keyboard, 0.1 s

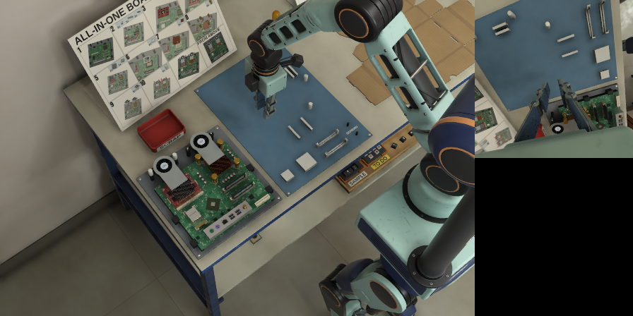R 46 1420 898, 0 100 0, 56 0 -83, 24. Base. Camera 1521, -2 88 47, 100 2 0

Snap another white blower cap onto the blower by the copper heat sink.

> d22 r1 w11 e2
